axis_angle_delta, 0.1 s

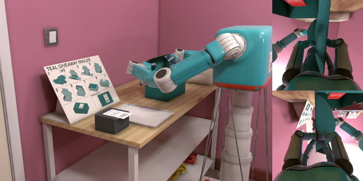R 528 -109 176, 5 98 -17, -71 15 69, 12, tips 0 -13 118, 8 0 116, 0 13 118, -15 0 120. L 533 60 171, -4 -98 -18, 71 10 -69, 29, tips 0 25 122, 15 0 122, 0 -17 122, -25 0 122. Base. Camera -304 1642 535, 50 -82 -27, -86 -52 0

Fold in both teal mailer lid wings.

right position: 0.3 0.5 -0.1; rotation: -0.56 0.53 -0.64 0.2; gripper: 0.0; thumb: 0.0 0.4 -0.1; index: -0.4 0.0 -0.1; middle: 0.0 -0.9 -0.3; ring: 1.3 -0.1 -0.6
left position: 0.2 -0.4 0.0; gripper: 0.2; thumb: 0.0 -1.3 -0.5; index: -1.4 0.0 -0.8; middle: 0.0 1.4 -0.7; ring: 1.6 0.0 -0.6
base: 0.0 0.0 0.0
